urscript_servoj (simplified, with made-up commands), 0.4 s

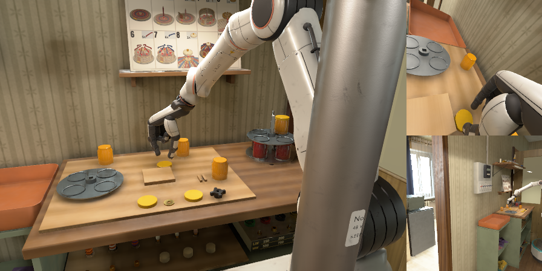R joints -7 26 95 28 40 -73, 700 182 66, -1 0 -100, 73 69 0, 19, tips 21 38 176, 22 95 178, 9 62 106, -14 57 93, -30 56 85. Torso joints 469. Base. Camera -219 321 443, 90 -28 -32, -30 -96 1
servoj([-0.1298, 0.4489, 1.6501, 0.4914, 0.7063, -1.2823])
rq_move(219)
set_thumb([0.021, 0.038, 0.176])
set_index([0.022, 0.095, 0.178])
set_middle([0.009, 0.062, 0.106])
set_ring([-0.014, 0.057, 0.093])
set_little([-0.030, 0.056, 0.085])
set_torso([0.469])
set_base([0.000, 0.000, 0.0000])

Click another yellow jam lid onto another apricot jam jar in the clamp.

servoj([-0.1250, 0.4488, 1.6522, 0.5024, 0.7048, -1.2944])
set_index([0.021, 0.095, 0.178])
